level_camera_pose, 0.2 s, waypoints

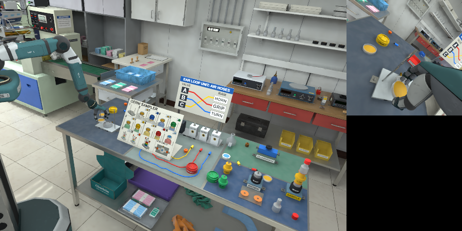R -458 859 1485, -1 100 0, 77 1 64, 45, tips 15 15 124, 24 75 125, 6 76 125. Base. Camera 1786, 4 47 88, 100 -9 0
R386715621499600500577501564045t500500500i500500500m500500500 B500500500

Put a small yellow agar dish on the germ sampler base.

R395716625499600500578501562031t501514498i499493499m500493498
